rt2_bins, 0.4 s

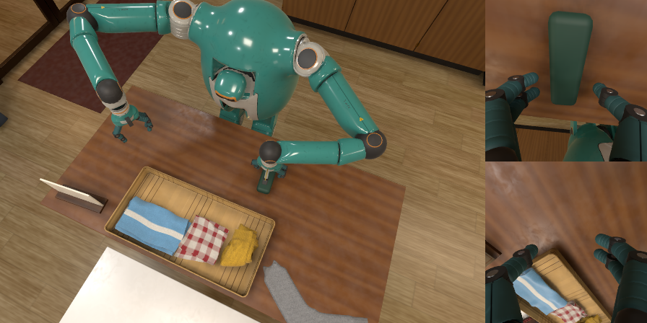R 411 -271 964, -1 0 -100, -87 49 1, 79, tips 0 -49 146, 12 48 147, -12 48 146. L 299 228 860, -20 -1 -98, 12 -99 -1, 75, tips 0 47 145, 12 -46 147, -12 -46 147. Base. Camera 766 326 1878, -40 -18 -90, -41 91 0

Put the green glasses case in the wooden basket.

0 128 128 128 128 128 128 94 128 128 128 128 128 128 128 128 128 127 126 104 128 129 123 124 128 126 128 128 129 128 128 129 128 128 128 128
